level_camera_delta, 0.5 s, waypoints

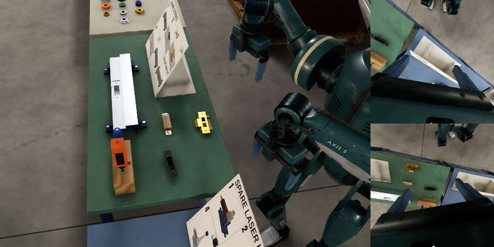R 193 642 828, 0 100 0, 57 0 -82, 110. L 233 711 501, 0 100 0, 57 0 -82, 110. Base. Camera 1070, 1 74 68, 100 -2 0

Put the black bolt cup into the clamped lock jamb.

R499500500 L499500500500500500500 B513469652
